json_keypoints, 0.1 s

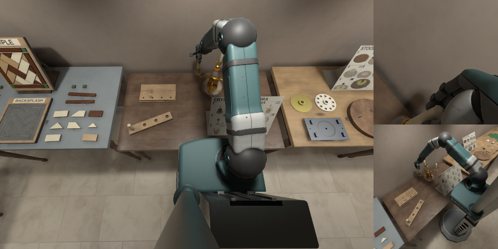R 736 92 255, -2 -3 -100, 99 15 -2, 14, tips 15 31 124, 23 60 125, 7 60 125. Base. Head 0 69. Camera -4 173 988, 36 0 -93, 0 -100 0
{"arm": {"points": [738.5, 95.7, 374.5, 719.2, 89.7, 255.0, 752.9, 94.8, 254.2], "thumb": [15.3, 31.0, 124.3], "index": [23.5, 59.9, 124.9], "middle": [6.8, 60.2, 125.3]}, "base": [0.0, 0.0, 0.000], "head": [0.000, 1.200]}

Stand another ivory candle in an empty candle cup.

{"arm": {"points": [740.4, 97.7, 373.4, 727.0, 91.5, 253.8, 746.9, 94.9, 253.2], "thumb": [15.6, 44.2, 120.3], "index": [22.5, 54.6, 123.1], "middle": [6.3, 52.4, 121.8]}, "base": [0.1, 0.0, 0.000], "head": [0.000, 1.198]}
